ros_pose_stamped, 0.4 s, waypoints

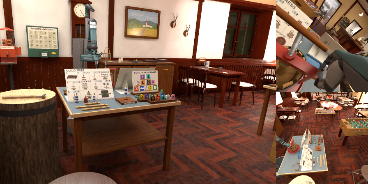R 289 -464 1007, 0 0 -100, 42 -91 0, 9, tips 18 29 106, 18 63 108, 6 44 66. Base. Camera 1008 -2580 1311, -11 96 -25, 99 13 5
pose: {position: {x: 0.2890, y: -0.4637, z: 1.0075}, orientation: {x: -0.977, y: -0.214, z: 0.001, w: 0.001}}
gripper: {position: 0.0093}
thumb: {thumb_x: 0.0175, thumb_y: 0.0292, thumb_z: 0.1065}
index: {index_x: 0.0177, index_y: 0.0632, index_z: 0.1079}
middle: {middle_x: 0.0063, middle_y: 0.0438, middle_z: 0.0661}
base: {forward: 0.0000, left: 0.0000, turn_left: 0.000}

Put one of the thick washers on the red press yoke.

pose: {position: {x: 0.2869, y: -0.4636, z: 1.0053}, orientation: {x: -0.977, y: -0.215, z: 0.000, w: 0.001}}
gripper: {position: 0.0073}
thumb: {thumb_x: 0.0171, thumb_y: 0.0299, thumb_z: 0.1060}
index: {index_x: 0.0183, index_y: 0.0600, index_z: 0.1062}
middle: {middle_x: 0.0063, middle_y: 0.0438, middle_z: 0.0662}
